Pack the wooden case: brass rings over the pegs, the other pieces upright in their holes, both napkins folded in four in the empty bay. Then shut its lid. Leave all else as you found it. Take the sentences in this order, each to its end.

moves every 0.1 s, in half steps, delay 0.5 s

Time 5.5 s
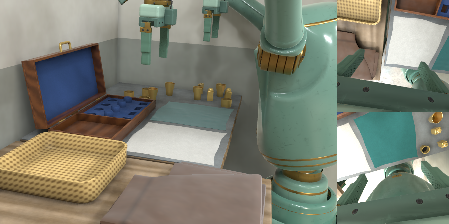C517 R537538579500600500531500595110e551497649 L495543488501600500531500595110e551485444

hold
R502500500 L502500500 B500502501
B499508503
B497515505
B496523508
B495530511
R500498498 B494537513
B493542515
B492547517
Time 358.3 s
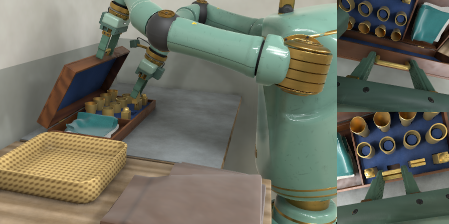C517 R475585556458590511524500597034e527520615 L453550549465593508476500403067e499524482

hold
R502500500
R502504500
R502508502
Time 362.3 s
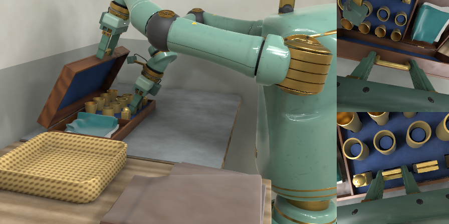C517 R474596557457590511524500597034e526527615 L453550549465593508476500403067e499524482

hold
hold
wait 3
R508484499
R514470498500500500503
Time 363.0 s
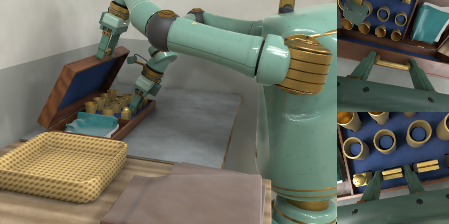C517 R474596557457590511524500597044e526527615 L453550549465593508476500403067e499524482

R526452497
R534444500500504496506
R548442510497510490500
R557448521496516486507
R560452531494520483500
R559456537494522481509
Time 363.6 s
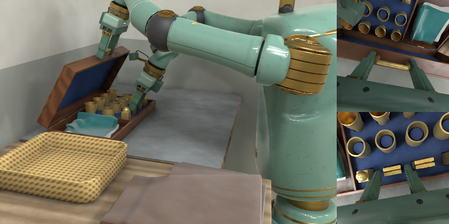C517 R477591556457590510524500597047e527523616 L453550549465593508476500403067e499524482

R556462550494522483500
R551470558492522483509
R544478565492522483500
R541482570492520485509
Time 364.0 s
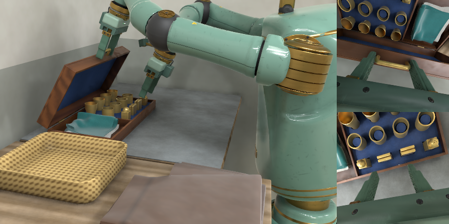C517 R488579560466593511533501594060e533516620 L453550549465593508476500403067e499524482

R539482572492520485500
R539482572492520485506
R534484564494520485500
R529488553494516487503
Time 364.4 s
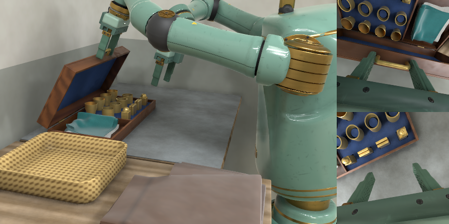C517 R498573571478597510547501588078e544515630 L453550549465593508476500403067e499524482

R523490540495512491500
R516494530497508494500
R510496517500506496500
hold
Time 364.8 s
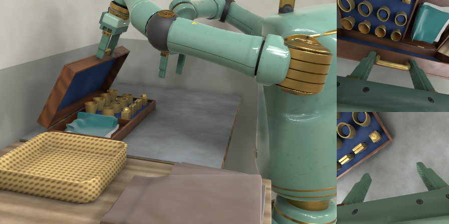C517 R506570586489599506559501581093e557516639 L453550549465593508476500403067e499524482

hold
hold
L506502499500500504500
L514504496503500510500
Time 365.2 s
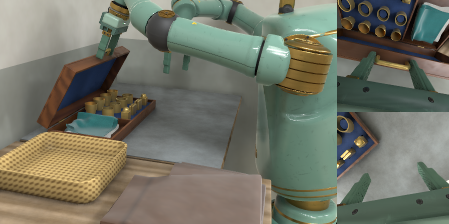C517 R509568592494600504564500577096e563518641 L453550549465593508476500403067e499524482

L522508495504500516500
L527512493504500518500
L535516492505500522500
L537520491507502523500
L537522491507502525500
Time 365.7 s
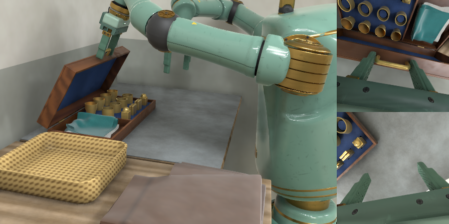C517 R509568592495600504565500576096e563517641 L453551549463592508476499403067e498525480

L537524491507502525500
L535526492505502526500
L533528492505502526500
L532530494505502526500
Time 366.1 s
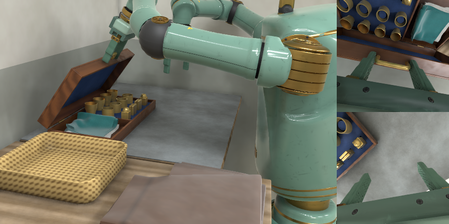C517 R509568592495600504565500576096e563517641 L459554547450586511477499403067e495528471

L532532494505502526500
L530534494505502526500
L528534495505502526500
L526536495505502526500
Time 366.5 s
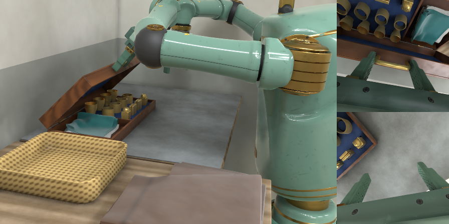C517 R509568592495600504565500576096e563517641 L466560545435575515477500403067e494532466

L524538495505502526500
L522540495505502526500
L520540496505502526500
L518542496505502526500
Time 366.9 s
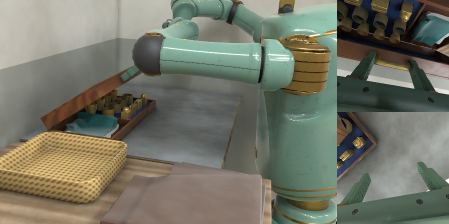C517 R509568592495600504565500576096e563517641 L472567544423561518477500403067e493537465

L514542496505502526500
L512540499503502526500
L510538499503500524500
L506532499502500520500
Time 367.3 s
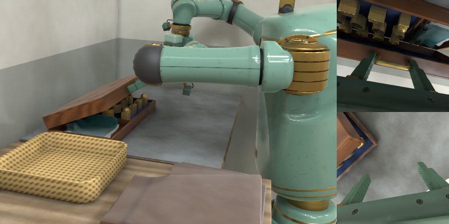C517 R509568592495600504565500576096e563517641 L477575542413545520477500403067e494544467

R500500500 L504526500502500516500
L502518500501502512500
L502512500501502508500
L500506500
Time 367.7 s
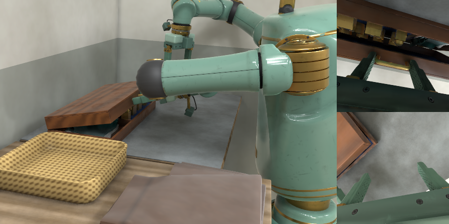C517 R509568592495600504565500576096e563517641 L480584542407529522477500403067e496553469

L500502500
hold
hold
L500500500500500502500
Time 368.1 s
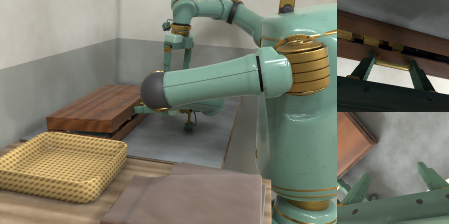C517 R509568592495600504565500576096e563517641 L481589542404518523476500403067e498558470

L500502500500500504500
L500504500
L500504500500500504500
L500504500500500504500
L500504500500500504500
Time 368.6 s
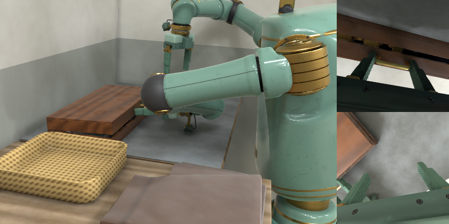C517 R509568592495600504565500576096e563517641 L481590542404517523476500403067e498559470

L500504500500500504500
L500504500
L500504500500502502500
L500502500500502502500
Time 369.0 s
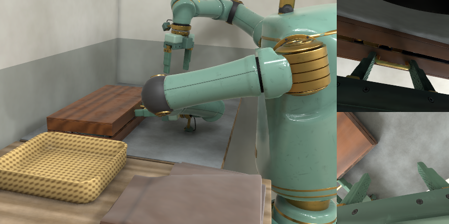C517 R509568592495600504565500576096e563517641 L481591542404515523476500403067e499560471

L500502500
L500502500500500502500
L500502500
L500502500498500502500
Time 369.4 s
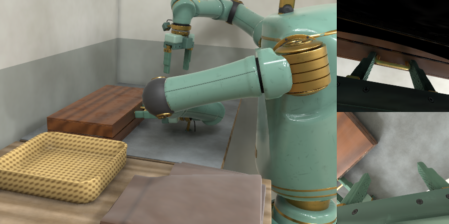C517 R509568592495600504565500576096e563517641 L481592542404513523476500403067e499561471

hold
hold
L500502500498502498523
hold
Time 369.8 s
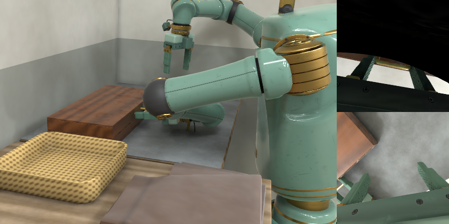C517 R509568592495600504565500576096e563517641 L481592542403511523476500403067e499562471

L500500500500500500500
hold
hold
hold
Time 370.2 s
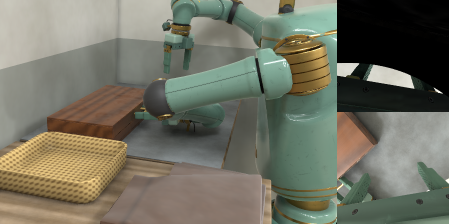C517 R509568592495600504565500576096e563517641 L481592542403510523476500403068e499562471

L504490500497500494504
L510480497497500488512
L515468494496500480500e490482487
L519460490495500474503
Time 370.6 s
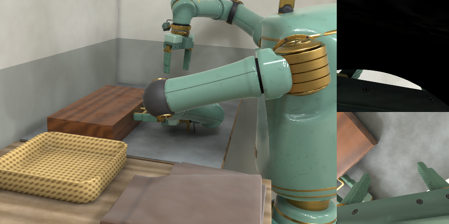C517 R509568592495600504565500576096e563517641 L481593542403511524476500403090e499562471

L516456482492500471500
L511458473492500471500
L504458465492500471500e485476461
L503458461494500468500e485470461
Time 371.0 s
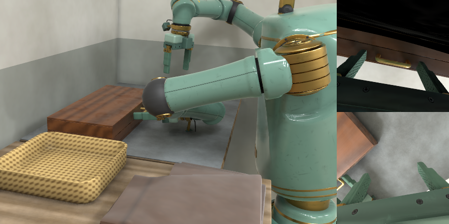C517 R509568592495600504565500576096e563517641 L482590541404516523476499403102e498560470

L503458461494500468500e485454461
L503458461492500469503e483430462
L503456461492500469500e485424461
L503458461492500471500
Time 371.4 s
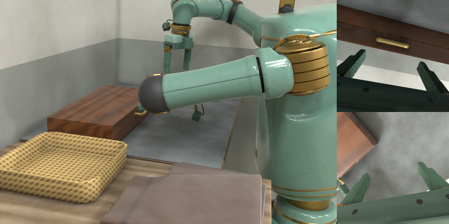C517 R509568592495600504565500576096e563518641 L485582537410537522476499403105e496556463

L504462463495498472500
L504468467495498476500
L503474475496500482500
L502482484496500486500
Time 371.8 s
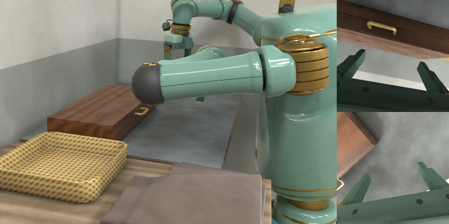C517 R509568592495600504565500576096e563517641 L486573529420557520475499403108e493544455

L501490492
hold
hold
hold
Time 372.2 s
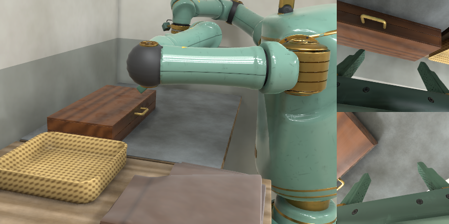C517 R509568592495600504565500576096e563518641 L487566522432571517476500403108e492536448

hold
hold
L500500502
hold
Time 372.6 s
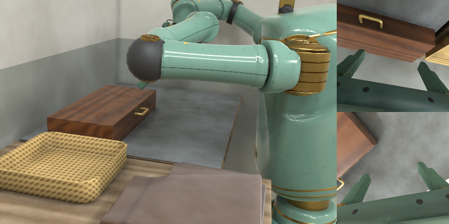C517 R509568592495600504565500576096e563518641 L487564520435574516476500403108e492534447

hold
hold
hold
hold
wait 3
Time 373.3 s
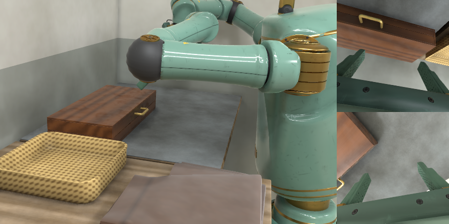C517 R509568592495600504565500576096e563518641 L487564520435574516476499403108e492535447

hold
hold
hold
hold
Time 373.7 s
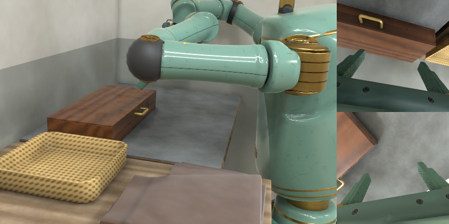C517 R509568592495600504565500576096e563518641 L487564520435574516476499403108e492535447

hold
hold
hold
hold
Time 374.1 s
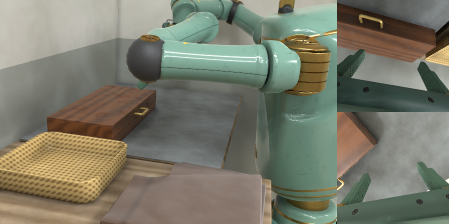C517 R509568592495600504565500576096e563518641 L487564520435574516476499403108e492535447

done
